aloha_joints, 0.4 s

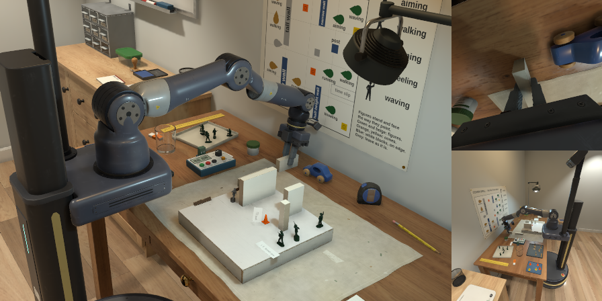R joints 2 90 22 -1 81 -1, 678 -23 32, -22 0 -98, -2 -100 1, 19. Torso joints 566. Base. Camera -451 -1126 861, 54 71 -45, 80 -60 2
[0.034, 1.565, 0.384, -0.012, 1.409, -0.012, 0.17, 0.566, 0.000, 0.000, 0.000]

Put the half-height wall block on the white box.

[0.034, 1.523, 0.414, -0.012, 1.421, -0.013, 0.14, 0.566, 0.000, 0.000, 0.000]
